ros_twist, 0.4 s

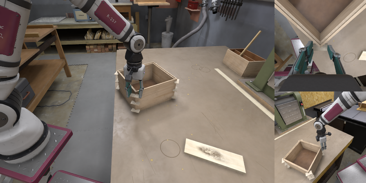R 562 -347 1012, 0 0 -100, -5 -100 0, 45. Camera 49 -494 1430, 77 20 -61, 25 -97 0

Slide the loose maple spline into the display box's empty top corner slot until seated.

twist: {linear: {x: -0.001, y: -0.002, z: 0.010}, angular: {x: 0.00, y: 0.00, z: 0.00}}
gripper: {position: 0.058}
